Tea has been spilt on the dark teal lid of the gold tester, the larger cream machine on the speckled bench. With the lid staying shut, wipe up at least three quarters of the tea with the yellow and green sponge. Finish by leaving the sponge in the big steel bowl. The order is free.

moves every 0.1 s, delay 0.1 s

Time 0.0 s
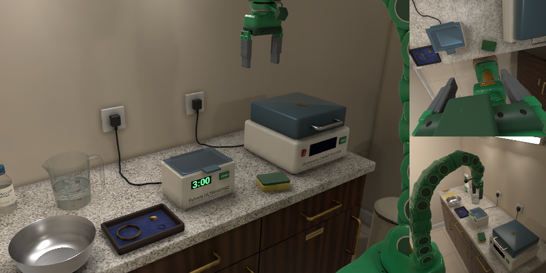C522 R538557514500600501584499555094e582487463

hold
R501502501500498500500
R502507501500496500500
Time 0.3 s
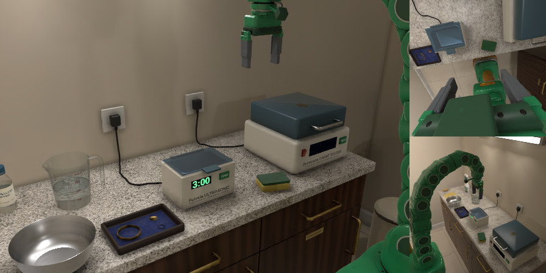C522 R539557514500600501583499555094e582487463

R504513502500492500500
R506520504500488500500
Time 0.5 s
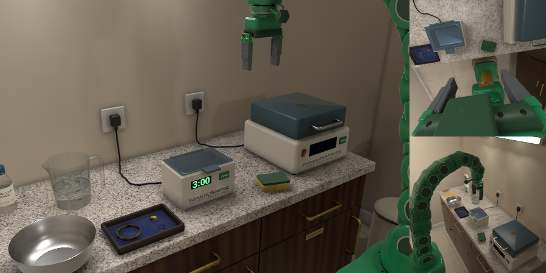C522 R539559514500600501581499559094e582488463

R507525504500485500500
R507526505500484500500
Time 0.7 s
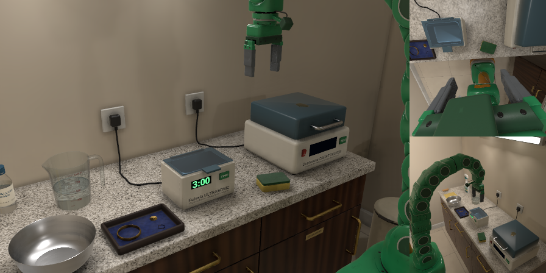C522 R541564515500600500575500566094e583489464

R508527505500483500500
R509529504500483500497
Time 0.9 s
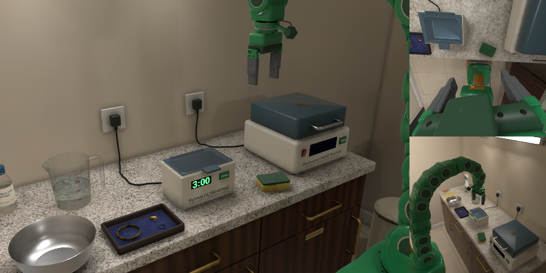C522 R542570517501600500566500575094e584490466

R507527505501483501500
R508528505500483500500
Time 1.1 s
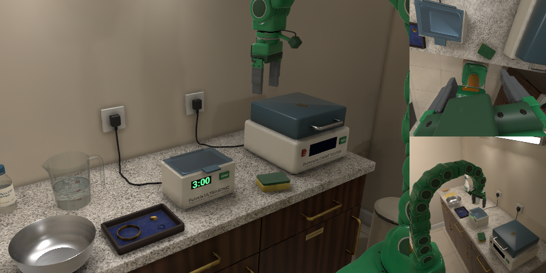C522 R544577518500600500555500583091e586492468

R508528505500483500500
R508528505500483500500
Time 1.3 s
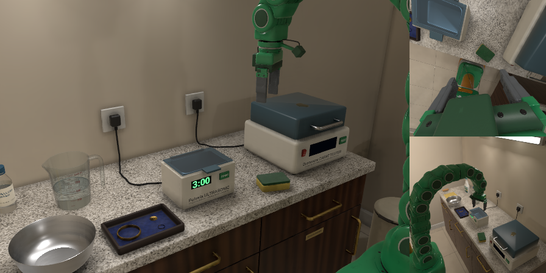C522 R546583519500600500544500590091e588494470

R508528505500483500500
R508528505500483501500
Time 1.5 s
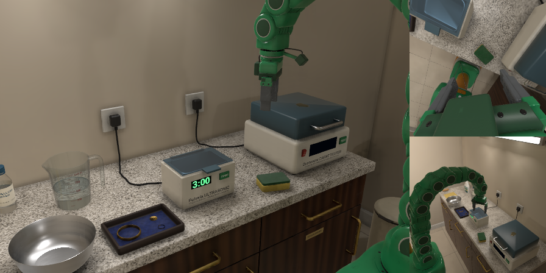C522 R547589520500600500532500595091e589497473

R508527505500483501500
R508527505501483500500
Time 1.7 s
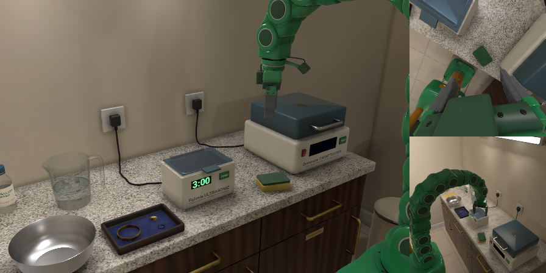C522 R549596521500600500519500598091e591499476

R508529505501483500500
R508531505500483500497
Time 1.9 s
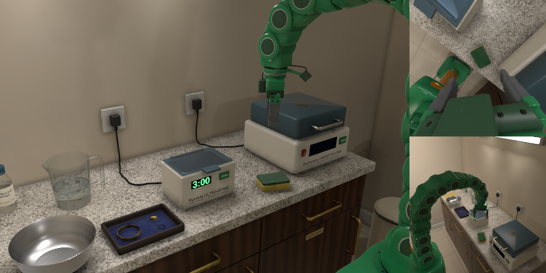C522 R551602522500600500506500600091e592502479

R508535505500484500500
R508542504500484500500
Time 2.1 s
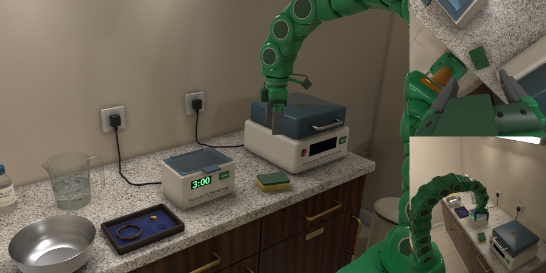C522 R553609524500600500493500600088e593506483

R506546504500487501500
R505544503500492500500
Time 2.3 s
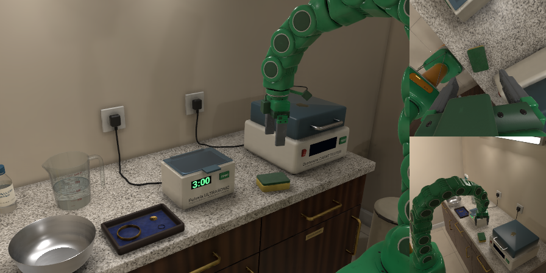C522 R554619525500600499482501598088e594510487

R503537501501496500500
R502527499
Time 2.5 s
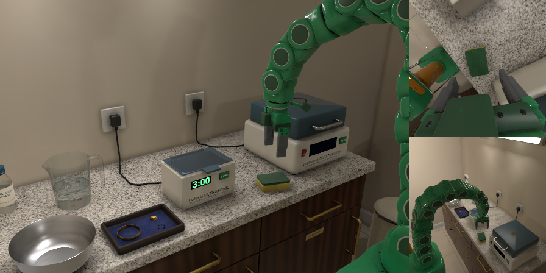C522 R555631525500600499476501597088e592517493

R500514501
R500504501500500500500
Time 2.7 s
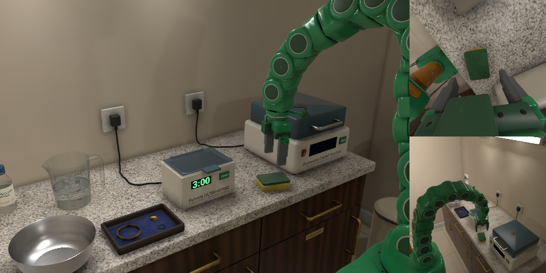C522 R555634525500600500476500597088e591519494

hold
hold
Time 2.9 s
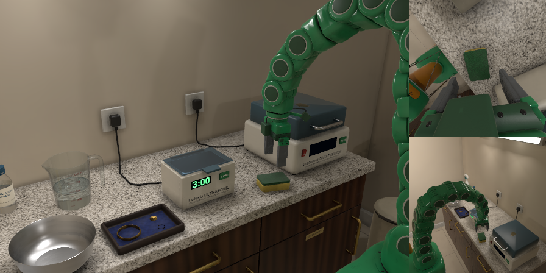C522 R555634526500600500476500597088e591519494

R500501500
R500507500
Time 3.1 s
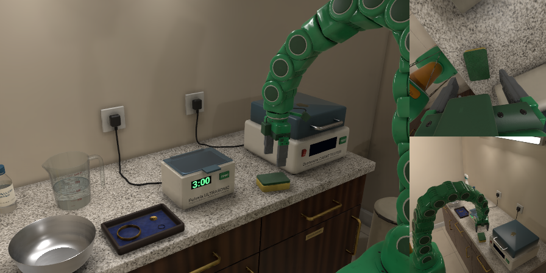C522 R555635526500600500476500597088e591520494

R500516499
R499526499
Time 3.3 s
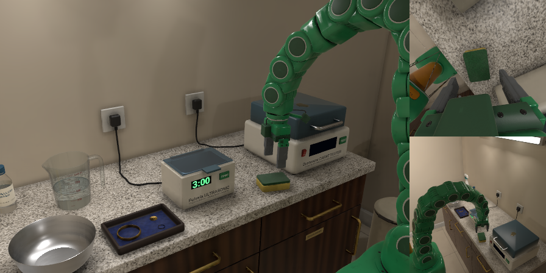C522 R555637526500600500476500597088e590520495

R499533499
R501534499500500501500
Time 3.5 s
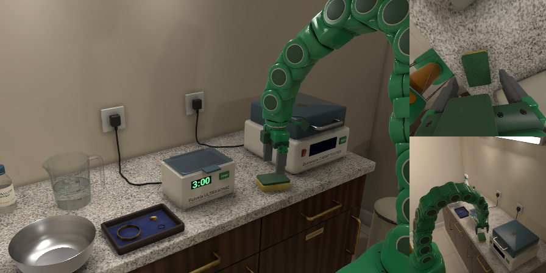C522 R555643526500600500476500597088e588523497

R501530499
R500523499
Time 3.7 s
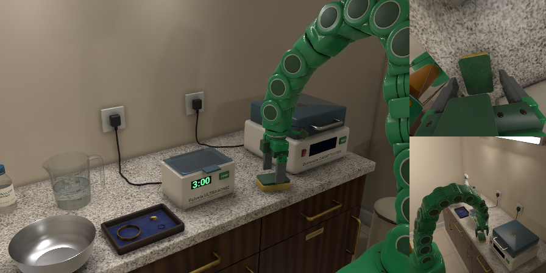C522 R555651526500600500476500597088e586528500

R499517500
R500509500
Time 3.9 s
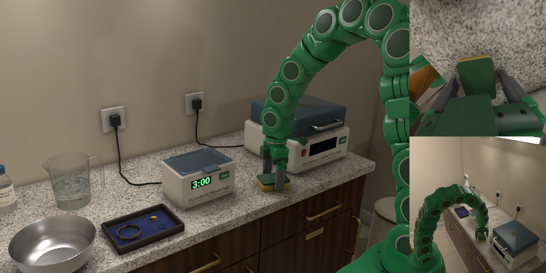C522 R555655525500600500476500597088e584531502

R501503500
hold
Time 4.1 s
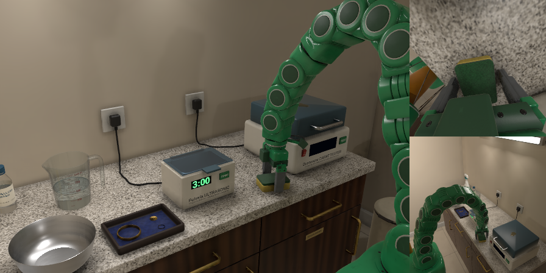C522 R555657525499600500476500597088e583533502

R500500500500500500460
R500500500500500500460
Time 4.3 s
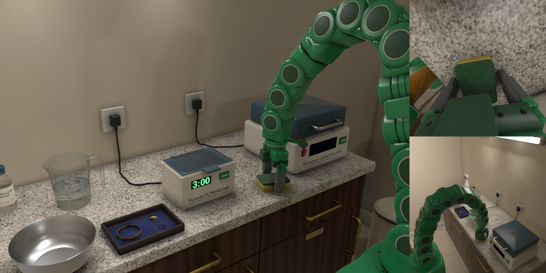C522 R555657526499600500476500597087e583533502

R500500500500500500464
hold
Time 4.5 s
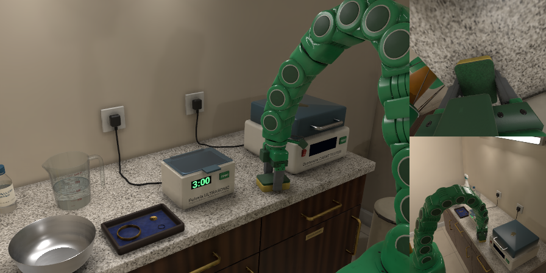C522 R555657526499600500476500597059e583533502

hold
hold
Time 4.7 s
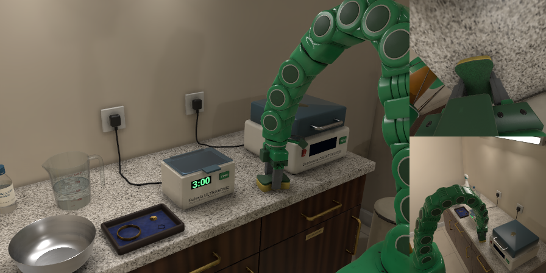C522 R555657526499600500476500597047e583533502

hold
R500500500500500500496
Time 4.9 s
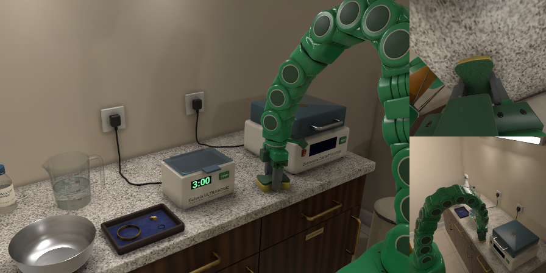C522 R555657526499600500476500597047e583533502

hold
hold
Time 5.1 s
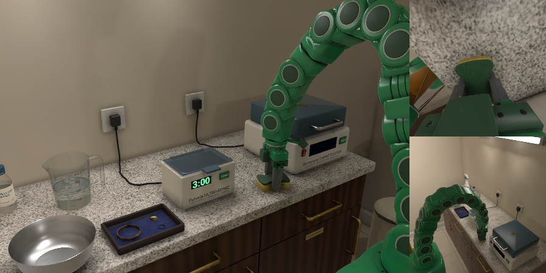C522 R555657526499600500476500597046e583533502

R500492500
R500482500
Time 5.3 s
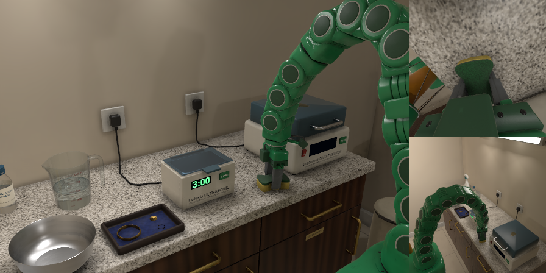C522 R555656525499600500476500597046e583533502

R500469500
R499458501
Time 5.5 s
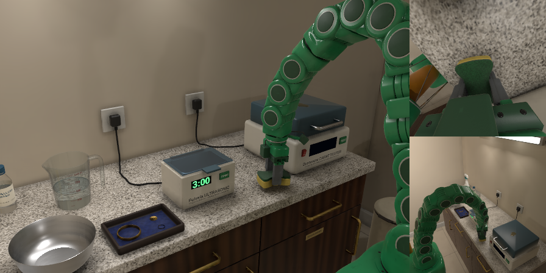C522 R555651525499600500476500597045e585530501

R499451501
R500449500
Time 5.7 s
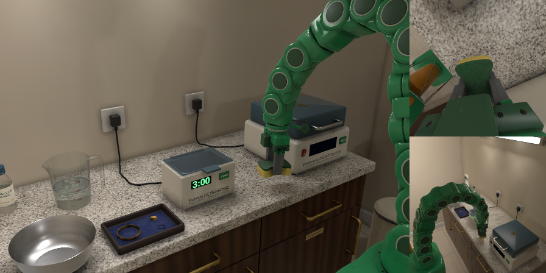C522 R555641526499600501476499597045e588525497

R501448499
R499447500500500499500
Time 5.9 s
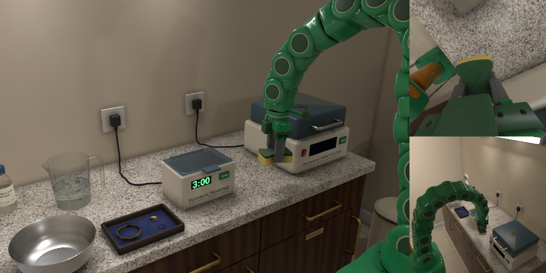C522 R555630525499600500476499597045e592519493

R499448501
R502450503499501499500
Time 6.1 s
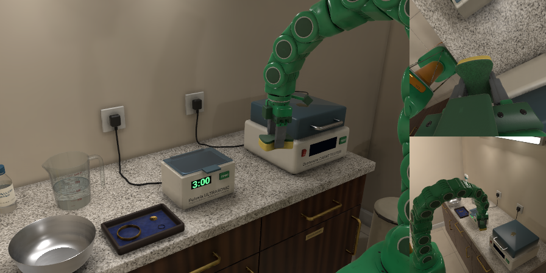C522 R555618525499600501476499597045e595513489

R506451511499506500500
R509457518500510500500
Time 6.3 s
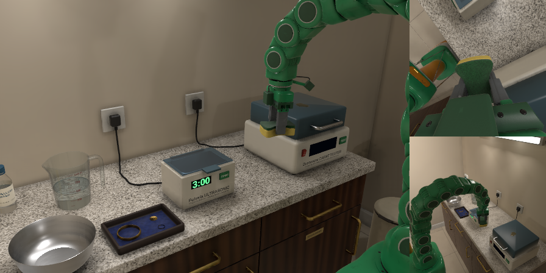C522 R556607527499600500478499598045e598508486

R513469525500514499500
R516483528499516499500
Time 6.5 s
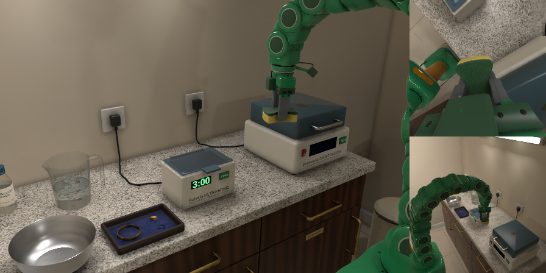C522 R558598531499600501487499599045e600504485

R517492531500518500500
R517498529500518499500
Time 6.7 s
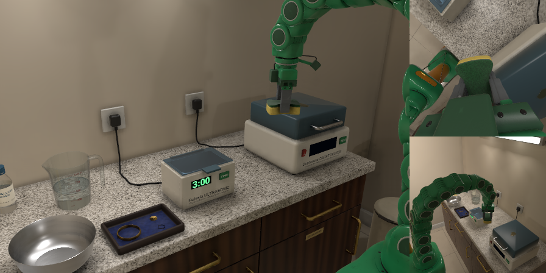C522 R562595537499600500499500600045e601503488

R517501530500518499500
R516501531501517500500
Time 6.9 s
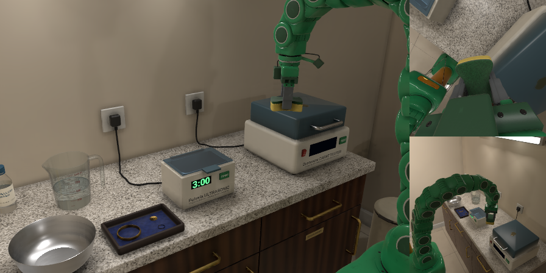C522 R565595543500600499513501599045e601504491

R517500531501517500500
R517501530501518499500
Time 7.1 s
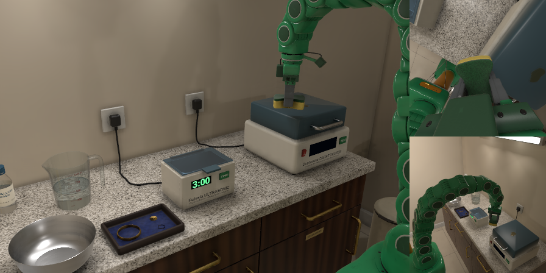C522 R569595550499600500525500597045e602505495

R517501530501518499500
R517501530500517500500
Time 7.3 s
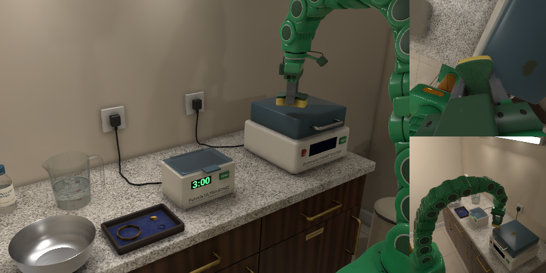C522 R572595557500600500538500592045e602506499

R517501529500517500500
R517501530501518499500
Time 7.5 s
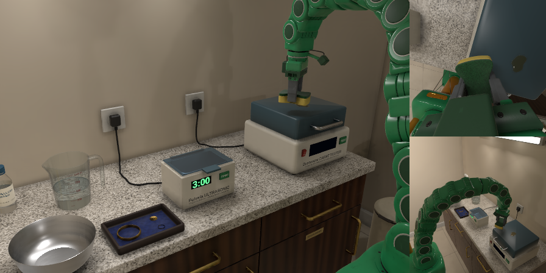C522 R576595563500600499550501587045e603508504

R517502531501518499500
R517503530501517499500
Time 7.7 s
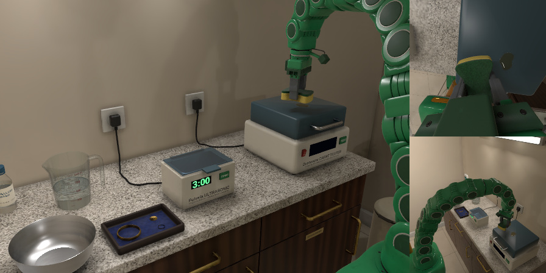C522 R580596569500600499561500579045e603510508

R517502530501517500500
R516506528500516500500
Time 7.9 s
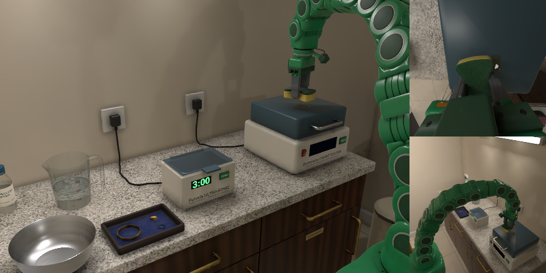C522 R583596576500600500571500571045e604512513

R514515524500514499500
R511521519501512499500
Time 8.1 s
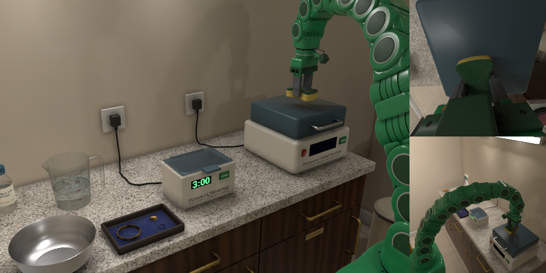C522 R587598582500600499578501562045e604515518

R507523511501507500500
R503520505
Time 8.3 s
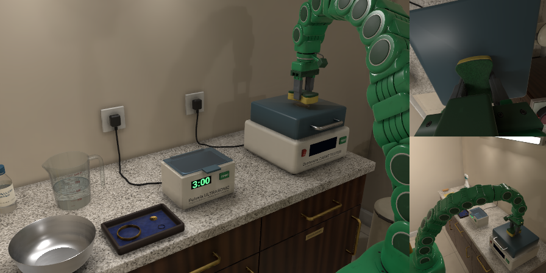C522 R589602586500600499583500556045e604519522

R500512501500501500500
hold
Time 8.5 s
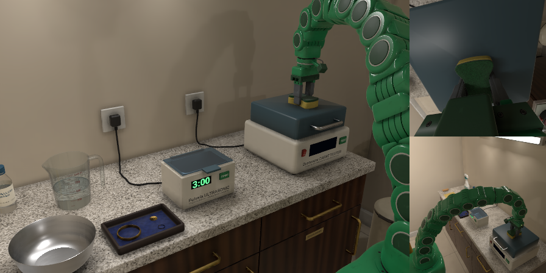C522 R589606586500600499583500555046e605521523

hold
hold
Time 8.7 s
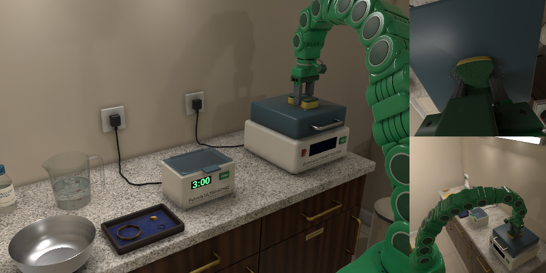C522 R589606586500600499584500555046e605521524

R503501503
R507501505
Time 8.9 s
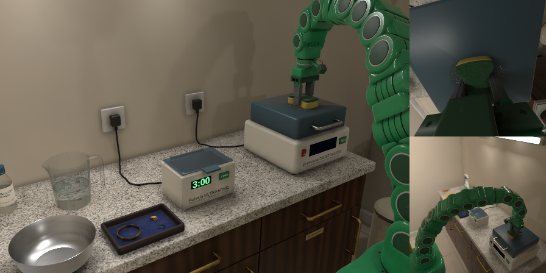C522 R589606586500600499584500555046e605521524

R511501507
R513501509
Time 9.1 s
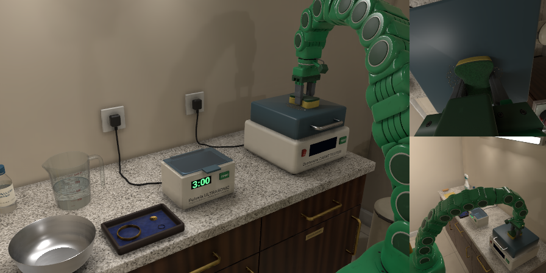C522 R591606587500600499584500555046e606522524

R515501510
R515501510
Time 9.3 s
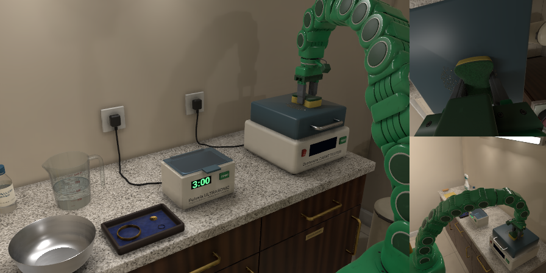C522 R594606589500600499584501555046e607522526

R513501508
R510500506
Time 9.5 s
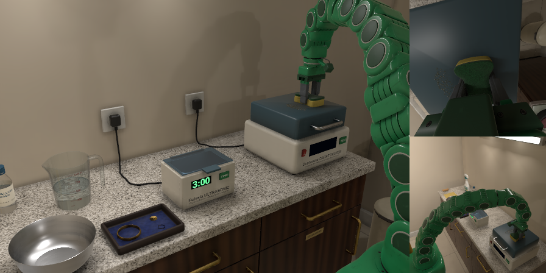C522 R596606591500600499584501555046e608524527

R502500501
R494501496
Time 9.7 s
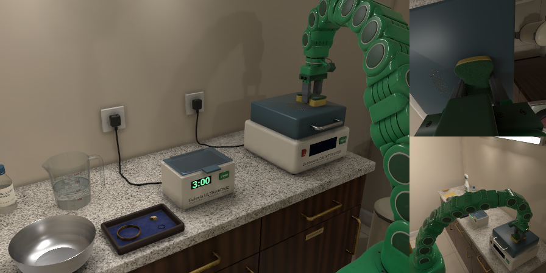C522 R598606592500600499584501555046e609524528

R487501492
R483500489
